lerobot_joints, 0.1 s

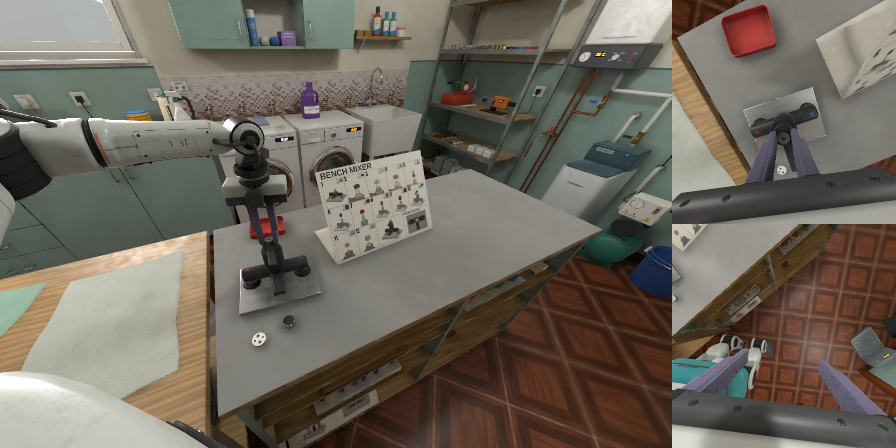R joints 10 132 23 109 -39 102 -150, 290 -332 431, 0 0 -100, 0 -100 0, 128. L joints 112 58 -116 91 -78 83 -120, 489 361 170, 0 0 -100, 50 -87 0, 25. Torso joints 376. Base. Head 22 38. Camera 150 33 558, 73 30 -61, 38 -93 0
{"right_j1.pos": 9.7, "right_j2.pos": 131.8, "right_j3.pos": 23.1, "right_j4.pos": 109.1, "right_j5.pos": -38.5, "right_j6.pos": 101.7, "right_j7.pos": -149.9, "right_grip.pos": 100, "left_j1.pos": 112.4, "left_j2.pos": 57.6, "left_j3.pos": -116.1, "left_j4.pos": 91.0, "left_j5.pos": -78.2, "left_j6.pos": 83.2, "left_j7.pos": -120.1, "left_grip.pos": 20, "t1.pos": 375.9, "forward.pos": 0.0, "left.pos": 0.0, "turn_left.pos": 0.0, "pan.pos": 22.3, "tilt.pos": 37.9}

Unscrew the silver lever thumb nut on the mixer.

{"right_j1.pos": 9.7, "right_j2.pos": 131.8, "right_j3.pos": 23.1, "right_j4.pos": 109.1, "right_j5.pos": -38.5, "right_j6.pos": 101.7, "right_j7.pos": -149.9, "right_grip.pos": 100, "left_j1.pos": 112.4, "left_j2.pos": 57.6, "left_j3.pos": -116.1, "left_j4.pos": 91.0, "left_j5.pos": -78.2, "left_j6.pos": 83.2, "left_j7.pos": -120.1, "left_grip.pos": 0, "t1.pos": 375.9, "forward.pos": -0.1, "left.pos": 0.0, "turn_left.pos": 0.0, "pan.pos": 22.2, "tilt.pos": 37.9}
